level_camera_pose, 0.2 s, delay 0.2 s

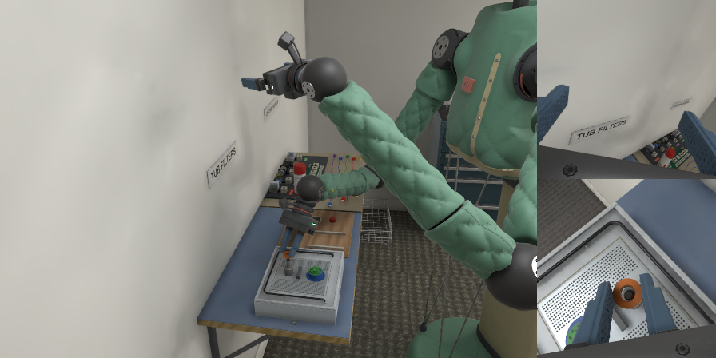R 10 750 1118, -40 79 -46, -75 1 67, 28. L -14 186 1012, -53 7 84, 83 -13 54, 110. Camera 884, -3 41 91, 100 7 0
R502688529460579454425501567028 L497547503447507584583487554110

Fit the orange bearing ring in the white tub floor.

R502693529460579454425501567000
